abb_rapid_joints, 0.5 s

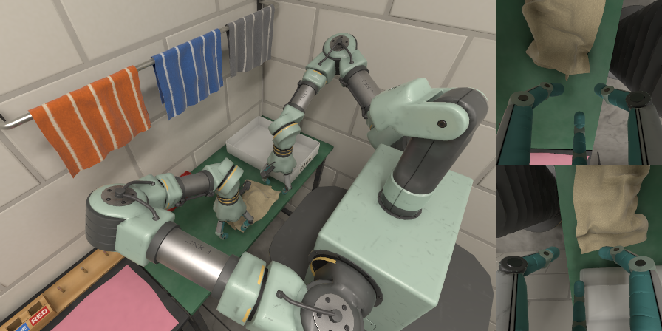R joints 115 36 -128 134 -110 71 -75, 359 -172 907, 0 0 -100, 84 -54 0, 66, tips 0 -41 146, 35 20 147, -36 21 146. L joints 104 19 -117 121 -111 76 -70, 385 57 888, 0 0 -100, -84 -55 0, 52, tips 0 34 147, 29 -17 147, -29 -16 147. Torso joints 348. Base. Camera 49 362 1625, 45 -53 -72, -78 -62 -3
T_ROB_R: MoveAbsJ [114.6,36.0,-128.1,133.7,-110.5,70.7,-75.4], vmax, fine, tool0;
T_ROB_R: g_MoveTo 66.0;
T_ROB_R: Set_thumb [0.0,-40.9,146.5];
T_ROB_R: Set_index [35.4,20.5,146.7];
T_ROB_R: Set_middle [-35.7,20.7,146.4];
T_ROB_L: MoveAbsJ [104.2,19.0,-116.5,120.7,-110.7,76.2,-69.8], vmax, fine, tool0;
T_ROB_L: g_MoveTo 51.5;
T_ROB_L: Set_thumb [0.0,33.6,146.8];
T_ROB_L: Set_index [29.5,-16.8,146.6];
T_ROB_L: Set_middle [-29.4,-16.5,146.9];
Set_torso [347.5];
Set_base [0.0,0.0,0.0];

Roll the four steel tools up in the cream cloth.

T_ROB_R: MoveAbsJ [111.7,34.6,-128.1,132.6,-112.4,69.7,-94.3], vmax, fine, tool0;
T_ROB_R: Set_thumb [0.0,-41.0,146.5];
T_ROB_R: Set_index [35.5,20.5,146.6];
T_ROB_R: Set_middle [-35.8,20.8,146.4];
T_ROB_L: MoveAbsJ [105.5,17.5,-118.5,122.1,-110.1,73.4,-87.3], vmax, fine, tool0;
T_ROB_L: g_MoveTo 51.8;
T_ROB_L: Set_thumb [0.0,34.4,147.1];
T_ROB_L: Set_index [29.5,-16.8,147.0];
T_ROB_L: Set_middle [-29.8,-16.6,147.0];
